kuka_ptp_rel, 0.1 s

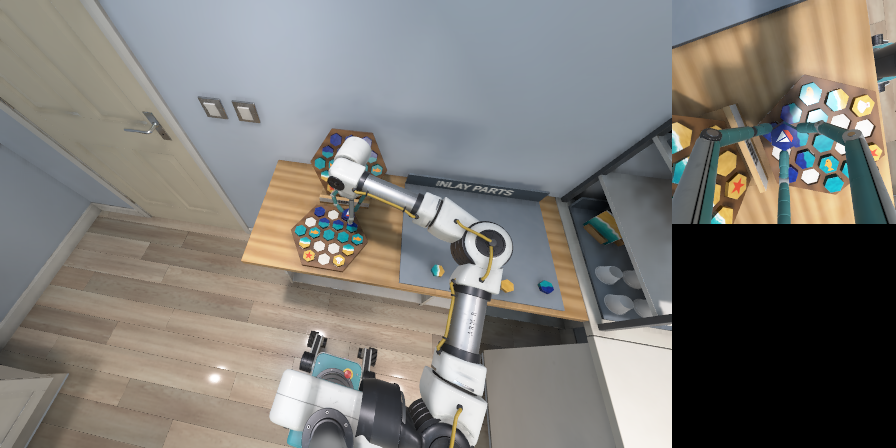R joints 112 9 -92 87 105 -92 -60, 597 92 89, 0 0 -100, -74 67 0, 43, tips 0 -27 199, 24 14 199, -24 14 199. Torso joints 272. Base. Camera 133 12 879, 46 13 -88, 26 -97 0

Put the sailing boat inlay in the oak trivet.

PTP_REL {A1 -0.42, A2 -2.71, A3 0.03, A4 -3.80, A5 -0.28, A6 -0.25, A7 1.88}
GRIP(28.4)
